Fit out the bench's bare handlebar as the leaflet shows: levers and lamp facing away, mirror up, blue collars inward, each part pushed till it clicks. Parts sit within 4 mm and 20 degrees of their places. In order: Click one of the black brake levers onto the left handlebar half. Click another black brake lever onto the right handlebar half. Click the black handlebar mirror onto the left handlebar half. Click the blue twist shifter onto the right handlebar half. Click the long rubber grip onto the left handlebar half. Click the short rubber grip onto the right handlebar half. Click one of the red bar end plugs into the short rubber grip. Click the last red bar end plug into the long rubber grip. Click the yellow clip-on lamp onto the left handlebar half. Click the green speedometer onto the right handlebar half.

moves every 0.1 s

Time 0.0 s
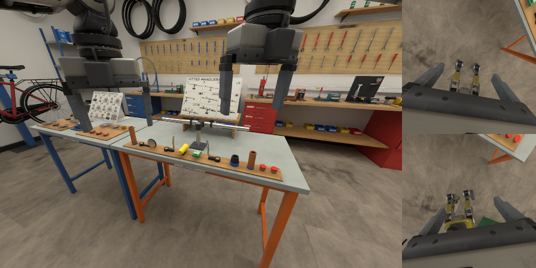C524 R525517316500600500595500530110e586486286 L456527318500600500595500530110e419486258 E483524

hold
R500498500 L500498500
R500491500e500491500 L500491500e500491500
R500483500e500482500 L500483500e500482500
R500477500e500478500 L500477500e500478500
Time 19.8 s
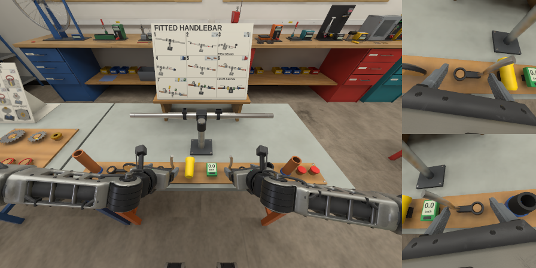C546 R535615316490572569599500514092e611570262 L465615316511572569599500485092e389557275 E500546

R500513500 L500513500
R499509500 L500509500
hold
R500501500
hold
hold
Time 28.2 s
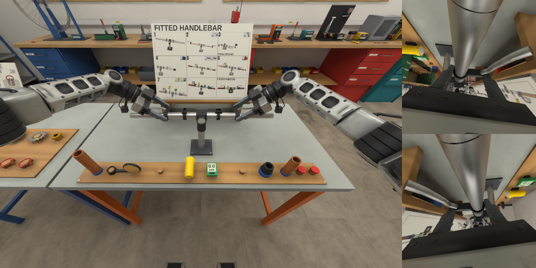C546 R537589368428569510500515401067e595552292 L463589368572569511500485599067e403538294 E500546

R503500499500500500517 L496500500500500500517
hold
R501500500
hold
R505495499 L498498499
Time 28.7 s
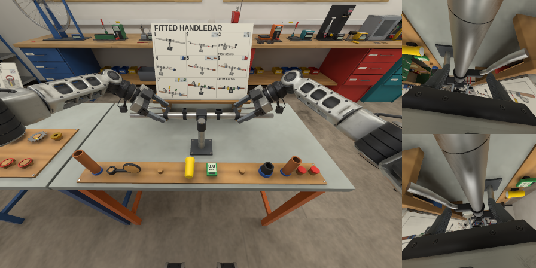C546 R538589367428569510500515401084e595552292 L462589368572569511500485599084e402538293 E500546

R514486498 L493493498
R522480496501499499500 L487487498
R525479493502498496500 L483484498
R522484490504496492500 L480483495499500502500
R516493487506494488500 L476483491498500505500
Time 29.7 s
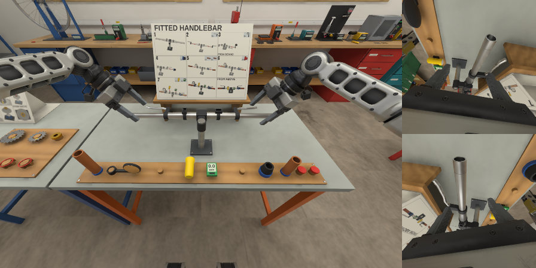C546 R554582356457589515527529408084e608544284 L441579355552585505502493600084e391527284 E500546

R507504486507493484500 L482503478497499514500
R507504485508493484500 L484506477497499514500
R505504485508493484500e509492491 L487510476497499515500
R504505484508493484500 L489513476497499515500
R503506483508493484500 L490516477498499515500
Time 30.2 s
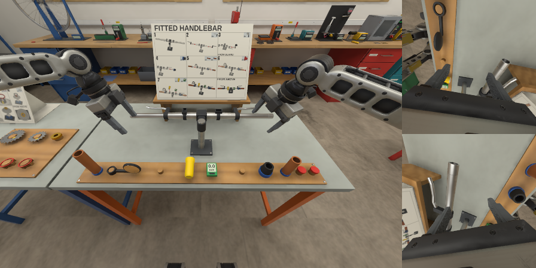C546 R557585348483595526548531418084e613541279 L433584342527596501501498600084e386522278 E500546

R501506481508493484500 L490517478499499515500
R499507480508494484500 L490517478500499515500
R498509479508494484500 L490517479500499515500
R499512478508493484500 L490517480499499515500
R501514478508493484500 L489518480499500515500
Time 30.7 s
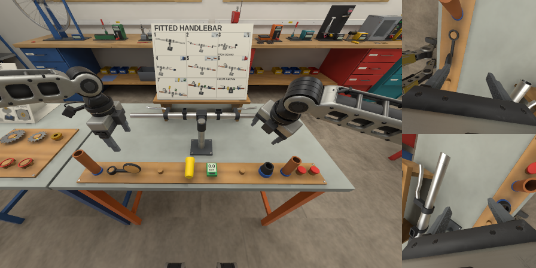C546 R557589336507591540567526430084e615541277 L427593330498600501500499600084e384521276 E500546

R503516478508493484500 L489518480499500515500
R505518477507493484500 L489518480499500515500
R507520477506493483500 L489517480500500515500e505499506
R508521477506493483500 L489516481500500515500e504502506
R508520478507493484500 L489515483500501514500e504508506
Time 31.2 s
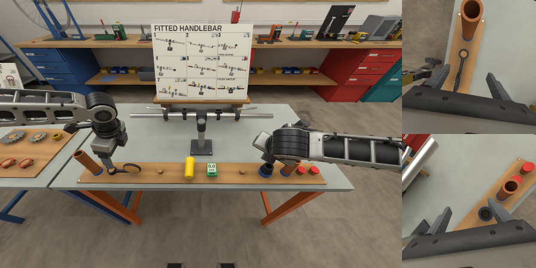C546 R560600324527579554581511443084e614547275 L421603320470595500500500600084e386522278 E500546

R508520479506493485500e497512499 L491513486500501512500e503511505
R508519481505494486500e497511500 L493509489500500509500e502511504
R505513486504496490500 L496506493500500505500e501506502
R502506493502498496500 L498503497500500502500e501504501
hold
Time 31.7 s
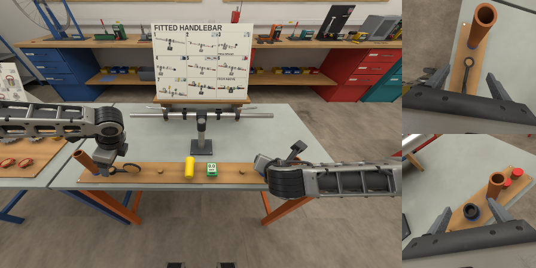C546 R563606316536569563587501450084e613551275 L419606316459591501501499600084e386526279 E500546

hold
hold
R500512500500500499480 L501512500499500500460
R500523501 L502524499499499500460
R500526501 L502527500500499501465
R500522500e498506500 L501524500500500500500e503518504
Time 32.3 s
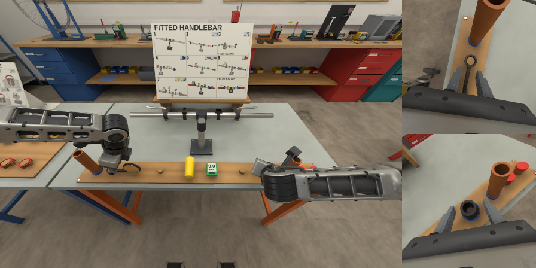C546 R563614317536569562587500450064e612555275 L419614316459591500500500600032e388529282 E500546

R500517499 L500518500
R500511500 L499512500
R500506500 L500506500
hold
hold
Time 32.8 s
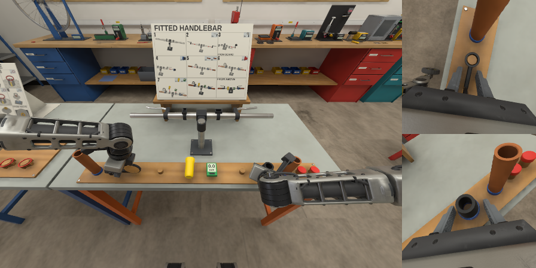C546 R563620317536569563587500450064e611557275 L419620315459591499500501600032e389534282 E500546

hold
R500500500500500500460 L500500500500500500468
R500500500500500500460
R500500500500500500460
R500500500500500500490
R500499500500500500490 L500498500
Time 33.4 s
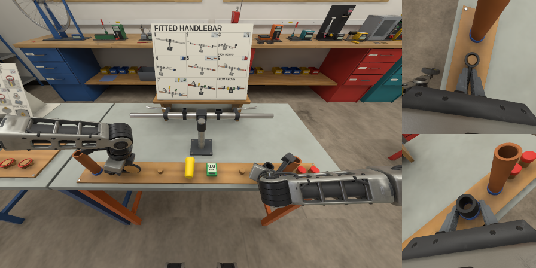C546 R563620317536569563587500450047e611557275 L419620315459591500500501600009e389534282 E500546

R500494500500500500490 L500492500
R500487500 L500484501
R500482501 L500478502501501498500
R500479503500500502500 L500476505502502495500
R501480509499501508500 L499482511504503490500
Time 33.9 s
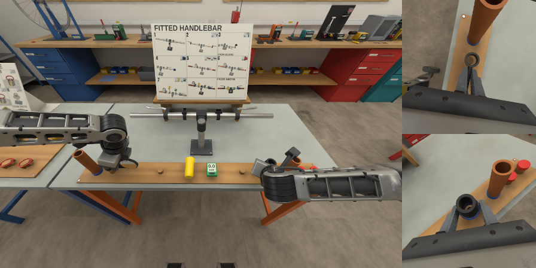C546 R563612317535570562587501450047e613554274 L419612317463593502502499600009e386531278 E500546

R502482517498502515500 L499488516505505485500
R502486521497501518500 L499491518506506483500
R502488521498501519500 L499491519506506483500
R503489521498501519500 L499491519506506483500
R504490522498501519500 L500491518506507483500
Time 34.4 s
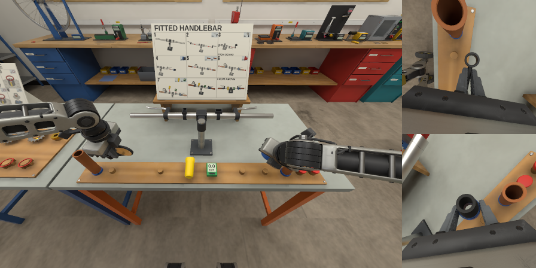C546 R564605328513580558581525447047e621545265 L419606326493599514510487599009e378530266 E500546

R507490522498501519500 L500491517506507483500
R510491522497502519500 L499490517506506482500
R514492523497502519500 L499490517507506482500
R517493523498502519500 L499490518507506483500
R522494523498502519500 L499489518506506483500
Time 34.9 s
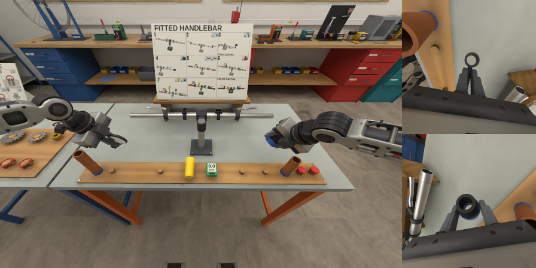C546 R571600340485583554565549442047e625539257 L418601336527593525515471594009e375531259 E500546

R525495523497502519500 L499489517506506483500
R525496523497502519500 L499489517506506483500
R523495522498502519500 L499488517506507483500
R519494521498502519500 L499487517507507482500
R514493519499502519500 L499488516507506482500
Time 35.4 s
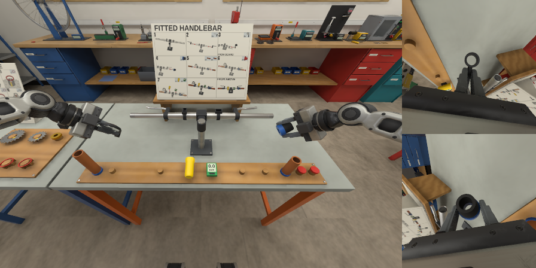C546 R584598353458575551542566437047e625539257 L417594345558576529514455588009e375535260 E500546

R508491517500503519500e496506510 L499488516506506483500
R504490516500503519500e496505508 L499487516506507483500
R500489515500503519500 L499487516507507483500
R497489513500503519500 L498487516506506483500
R493490511500503517500 L499487516506506483500e519522524
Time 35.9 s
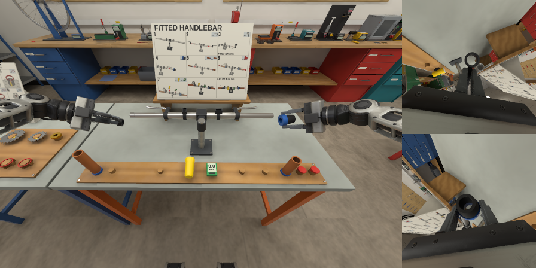C546 R585592361437556554512575436047e623544262 L416587354582549528507442581009e380542269 E500546

R490491510501502514500 L501488514505505484500e521523525
R489494506501501509500 L507493509503504489500e517518517
R491498502 L512495505502502494500
R494499500500500501500 L509498502
L503499501501500499500
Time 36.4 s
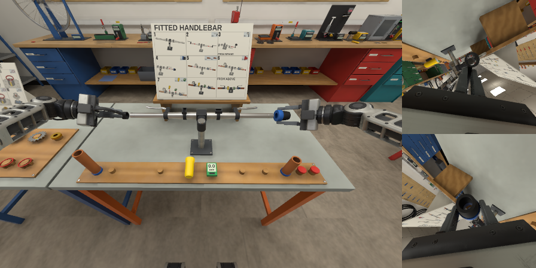C546 R581589364431546556500577436047e621546264 L420583359591532525501436577009e387549277 E500546

hold
hold
R496501500 L502500500
R493501500 L504500500499500500500
R491501499 L506500500e500504498
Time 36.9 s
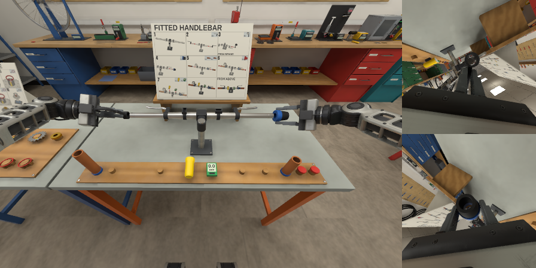C546 R579590364431546555500577436047e621546264 L421583359592531525501436577009e387550277 E500546

R492500499 L508500500e499504496
R491500500 L510500499e498503496
R491499500500500501500 L509500499e499504497
R493500500 L505500500
R498500500
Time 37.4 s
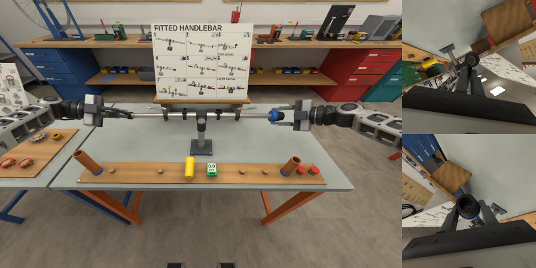C546 R575590364431546555499577436047e621547264 L425584359592531525501436577009e387552275 E500546

hold
hold
L508499501494500500500
L517498502487500500500e506502507
L524498503484500500500e508503508
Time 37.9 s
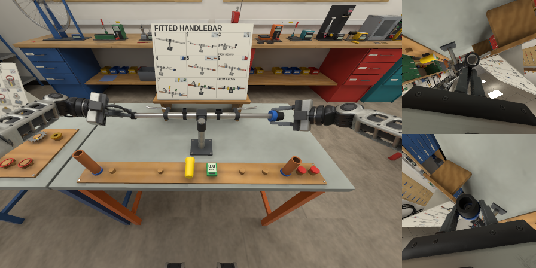C546 R575590364431546555499577436047e621547264 L430583359592534521500446584009e388552277 E500546

R499500500 L526498503485500500500e509503510
R490500500499499500500 L526498503485500500500e510501511
R480500500498499500500 L526499503485500500500
R472500500498500500500 L526499503485500500500
R469500500498500500500 L526499503485500500500
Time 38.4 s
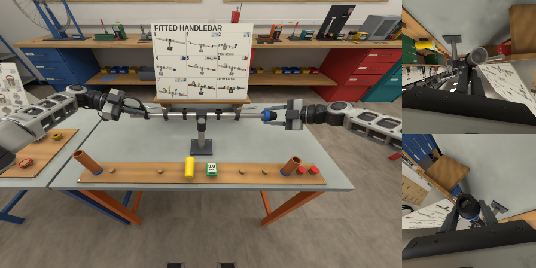C546 R566590364430547554500575434047e620547266 L444582361592539511500473596009e394552283 E500546

R468500500497500500500 L526499503485500500500
R468500500 L526499504485500500500
R467500500498500501500 L523500504485500500500
R468500500498500501500e493495514 L520500503486500500500
R471500500498500500500 L516500502491500500500
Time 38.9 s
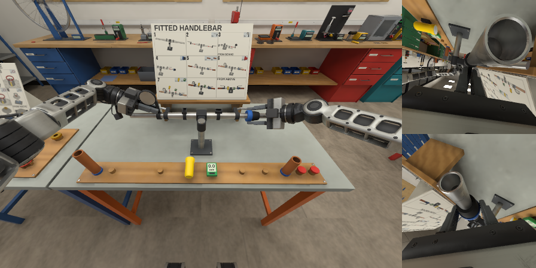C546 R548590364430549552500572431047e617545272 L457582363592540499501500600009e403551291 E500546

R476500500498500500500 L512500501
R482500500 L510500500
R487500500 L510500500
R490500500 L514500499
R486500500 L518500499
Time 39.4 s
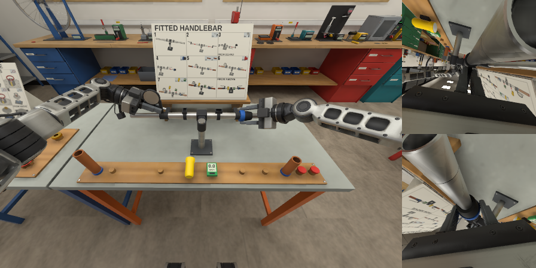C546 R542590364431551552499571430047e615543276 L459582363591541500499501600009e404551292 E500546

R482500499499498501500
R479500500
R478500500 L511500500
R480500499 L505500500
R486500499 L500500500
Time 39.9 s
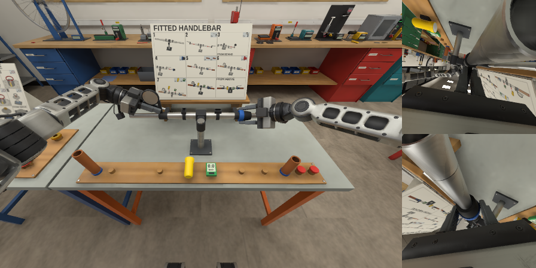C546 R541590364432551552500571429047e614542276 L458582363591541500500501600009e404551292 E500546

R492500500 L495500499
R497500500 L494500499
R502500500
R503500500
R503500500
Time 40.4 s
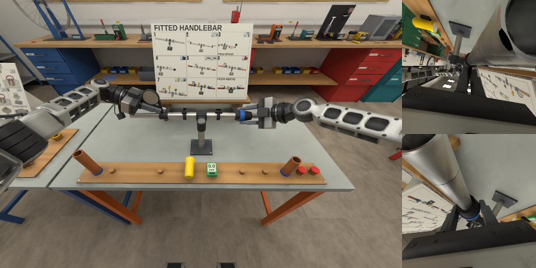C546 R542590364430550551500571429047e615544275 L459582363592540499500501600009e404551292 E500546

R503500500 L494500500
hold
hold
R503500500500500500519 L494500499500500500540
L494500499500500500540
L495500500501500500540
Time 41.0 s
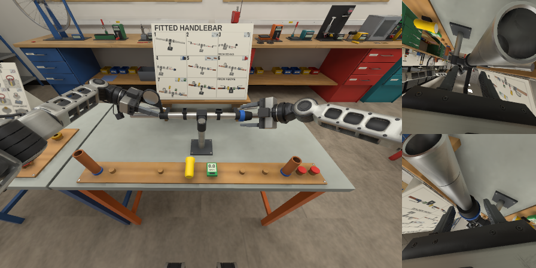C546 R543590364430550551500571429066e615544275 L457582363591540499500501600052e404551292 E500546

L500500500501500500517
L500500500
hold
R502499499 L499499500
R509494494 L492497500
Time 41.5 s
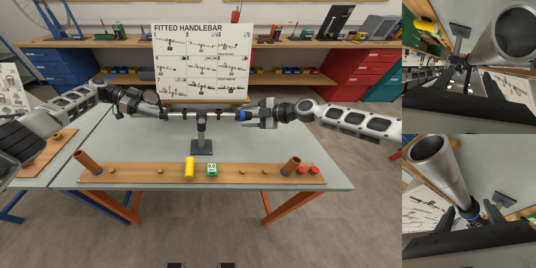C546 R543590363430550551500571429066e615544275 L457581363591540499500500600066e404551291 E500546

R517489487500500499500 L484493501
R522489481500499494500 L476489501
R524494478501497489500 L472488499
R521501479501497485500 L472490494503500504500e483488492
R517506481501496482500 L475493488507500509500
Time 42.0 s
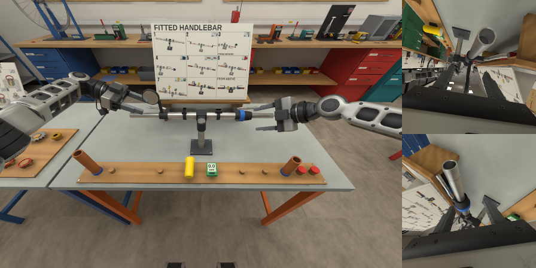C546 R555587353439562549515570431066e622537265 L443576361590544501500497600066e400547290 E500546

R516507482501496481500e505485492 L482498483510501513500
R517507483501496481500 L488502480510503515500
R518507483501496481500 L488503479510505515500
R518507482500496481500 L484502479509506515500
R518505482500496481500 L482501479509507515500
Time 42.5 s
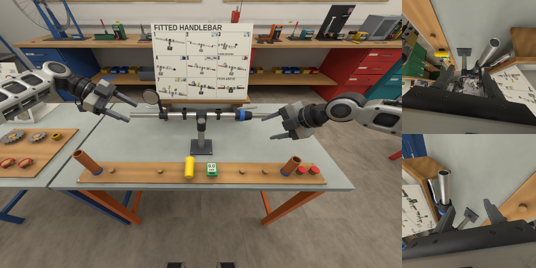C546 R564590344461579547544561434066e625532260 L435577350574567505511480597066e386541277 E500546

R520504482500496481500 L481500479509507516500
R522502483500495482500 L480500480508507516500
R523501483500495482500 L479500480508508515500
R522500482500495481500 L479500480508508515500
R521500482500495481500 L478499481507508516500
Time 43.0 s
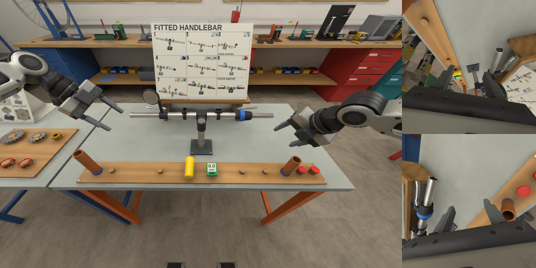C546 R576591334486588545569541440066e627531253 L424577339552585509532471590066e378536266 E500546

R519502482501495481500 L479499481507508516500
R516503482502495482500 L479500481507508515500
R512505481502495482500 L479500482508508515500
R509507481502495481500 L480501483508508516500
R505508482503496482500 L482502485508508516500
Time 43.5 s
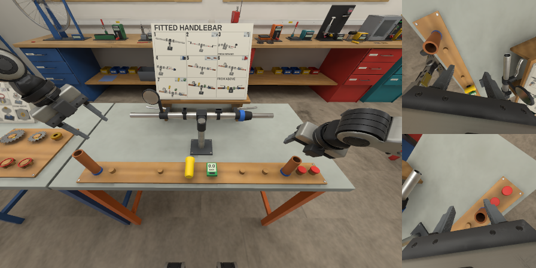C546 R584593324513586549584516449066e628531249 L413577329527595516554471579066e373533254 E500546

R502508483504497483500 L482503486508508515500
R499509484504497484500 L483504487508507515500
R498507486503497487500 L484505487508507516500
R499504492502498493500 L485506488508508516500
L486507490508508515500
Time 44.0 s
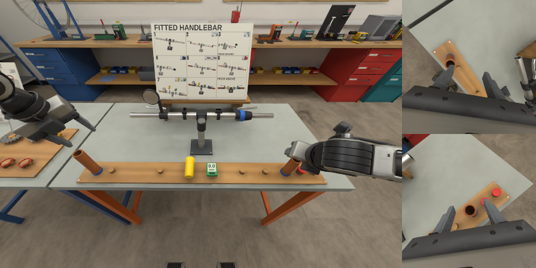C546 R583597317529579555588500453066e627534252 L404579322502596529572479566066e370531243 E500546

L487508491508507515500
L489509492508507515500
L490510493509507515500
L490511494509507515500
L492511495508506515500
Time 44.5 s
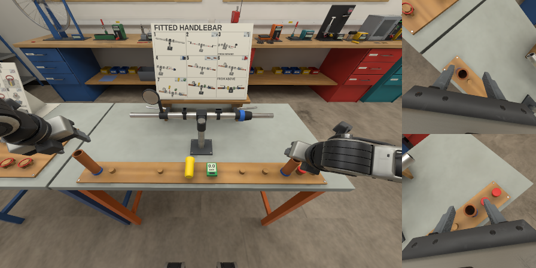C546 R583597317529579554588500453066e627534252 L398585319480587545584492553066e370530234 E500546

L494510496508506513500
L496509497506505510500
L497506498504503508500
L498503499503501504500
L500501500501501501500
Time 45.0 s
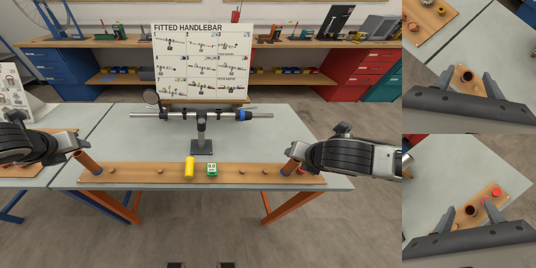C546 R583597317529579554588500453066e627534252 L396588317471579554588500547066e370529231 E500546

L500500500
hold
R499501500500500500486 L499501500500499500486
R499506499 L500507500
R500511499 L500514500
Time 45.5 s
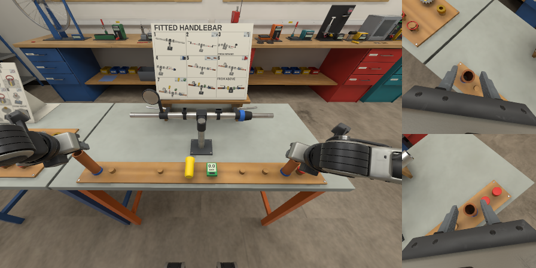C546 R583598317529579554588500453052e627534252 L396590317471579554588500547052e370530232 E500546

R500516500500500499500e498501508 L500520500
R500519500 L501525500
R500521500 L501527500
R500522499 L500527500
R500518500 L500524499
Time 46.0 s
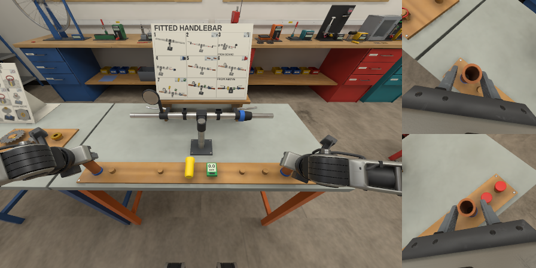C546 R583609317529579554588499453052e626536256 L396604317471579554588500547052e370532236 E500546

R499514500 L500520499
R500511500 L500514500
R500507500 L500509500
L501504500
hold
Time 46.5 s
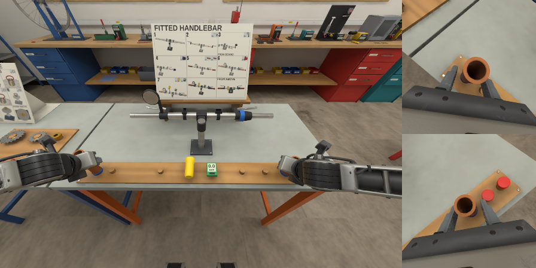C546 R583613317529579554588500453052e625538258 L396610317471579554588500547052e370534238 E500546

hold
R500500500500500500460 L500500500500500500460
R500500500500500500460 L500500500500500500460
R500500500500500500460 L500500500500500500468
hold
R500499500 L500499500
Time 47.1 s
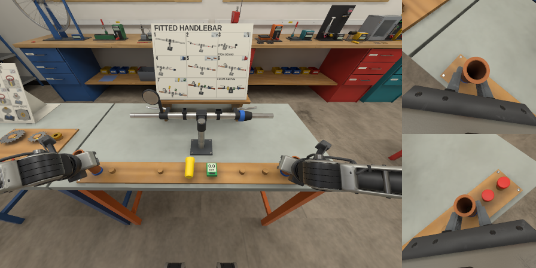C546 R583613317529579554588500453031e625538258 L396610317471579554588500547031e370535239 E500546

R500495500 L500494500
R500489500 L500488500
R500483500 L500483500
R501480501500500502500 L500480502500500498500
R503483506499501509500 L501483509500500492500
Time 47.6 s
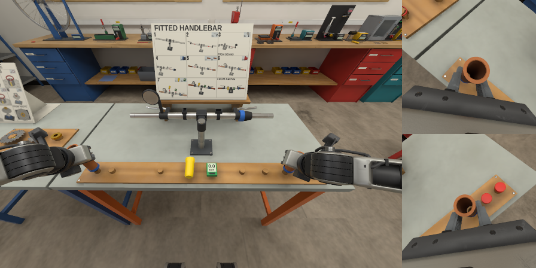C546 R583606317527580554588502453031e626536255 L397602318473580554588498547031e370532236 E500546

R503489510498502515500 L504489516500500485500
R504494513498502518500 L504494520499500482500
R504497514499501519500 L504496521499500481500
R504497516499501519500 L505497520500499480500
R505497518499501519500 L505496520500499480500
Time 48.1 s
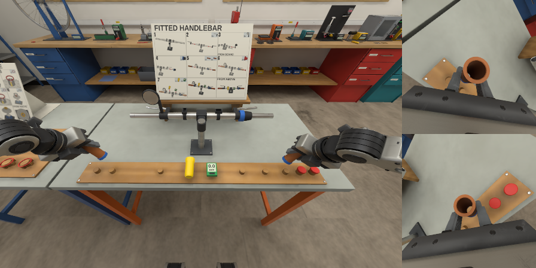C546 R586603325500586551581530450031e629533245 L399599329502585553581468548031e370532236 E500546

R505495522499501519500 L505496520500500481500
R505495524499501519500 L505496520500500481500
R505494527500500519500 L504496520500499481500
R506493529500500519500 L504496520500499481500
R505492530500500520500 L504496520500500481500
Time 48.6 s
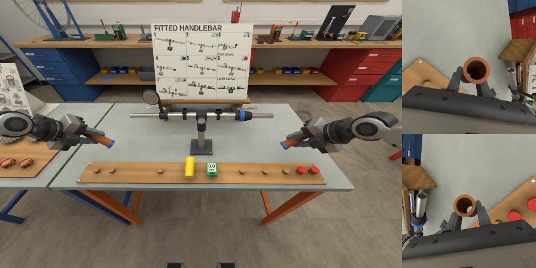C546 R589600340470581550565556448031e629533247 L401597340531579553565441549031e370534242 E500546

R505492530500500520500 L505496520499500481500
R504492528500500519500 L505495520499500481500e503504518
R503491526501500519500e494503520 L504494519500500481500e504505518
R503491524501501519500 L503492520501499480500
R502490523502501519500 L504495519500499480500
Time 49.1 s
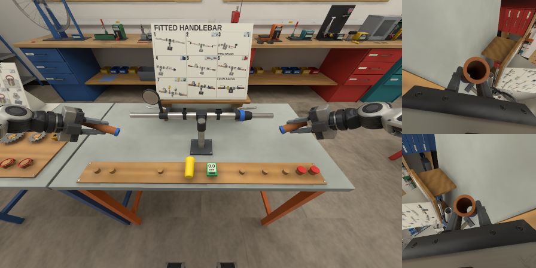C546 R591595354443565551540576448031e626535257 L403594351557563553539422549031e373538251 E500546

R500492519501501520500 L504494520500499481500
R500492516501501520500e492520514 L504494520500500481500
R500492514501501519500e491524511 L503494520499500481500e514522524
R500493512501501518500e490524511 L504494520499500481500e517525523
R496493511501501517500e490521510 L507495517500499483500e516523520
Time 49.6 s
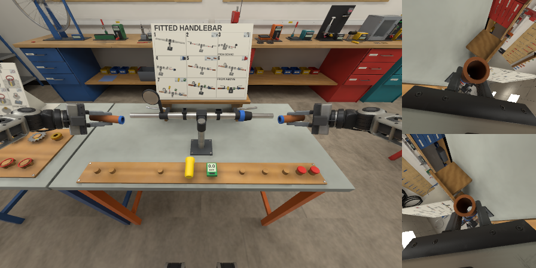C546 R591591362425540553510586449031e621546265 L405591362576539553509414550031e379549264 E500546

R492494509501501515500e491517508 L510495514500499486500e514519516
R490496505501501509500e495511503 L510497508500500492500e509512509
R491498501e499505499 L509499503500500497500e503506502
R495500500 Le500502499
R498500500 L502500500
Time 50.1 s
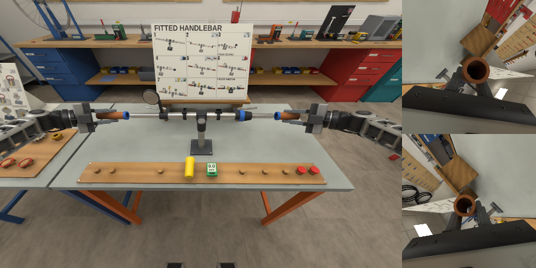C546 R587590364422531554500587450031e619551267 L409590365579531553500413550031e383554268 E500546

hold
hold
R498500499 L502499500
R495500499 L505499500
R493500500e500504498 L507500500e500504497
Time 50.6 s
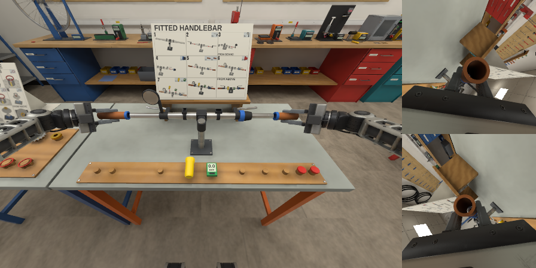C546 R585590364422531554500587450031e619551267 L411590365579531553500414550031e383554268 E500546

R492500500e499506498 L508500500e500506497
R490500500 L510500500e500504497
R490500500 L510500500e500503498
Le500502498
R498500500 L502500500
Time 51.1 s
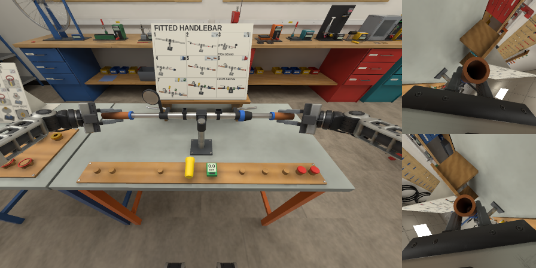C546 R581590364422531554500587450031e619552266 L415590365579531553500413550031e383556266 E500546

R500500500
hold
R498500500 L502500500
R489500500e499505498 L511500500
R478500500e499508497 L522500499e501507496
R471500500e498510497 L530500499e503512495
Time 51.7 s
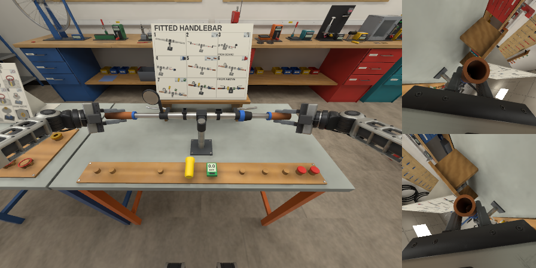C546 R577590364422531554500587450031e618554265 L420590365579531553500414550031e383558265 E500546

R467500500e497511499 L534500500e503510497
R469500500e496511500 L535500500
R474500500e496509500 L534500500
R480500500e496507501 L531500500
R486500500e497505501 L527500500
